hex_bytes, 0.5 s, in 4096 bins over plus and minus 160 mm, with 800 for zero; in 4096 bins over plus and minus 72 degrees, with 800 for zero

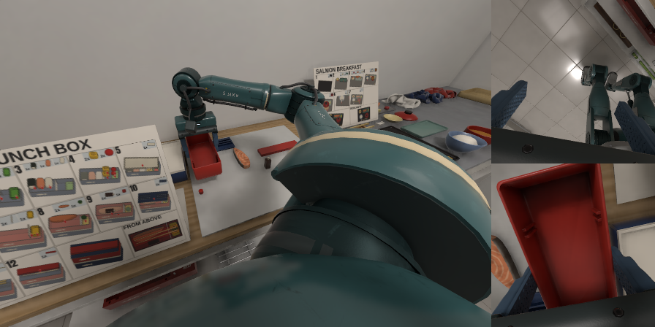R -146 333 437, -1 100 -1, -93 -1 -37, 84. L -393 218 -202, 0 100 0, 60 0 80, 110. Base. Head -53 42. Camera 442, 0 67 74, 100 0 0

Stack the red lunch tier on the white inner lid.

7D68B082D80080080054A800800800800800800000800800800800800
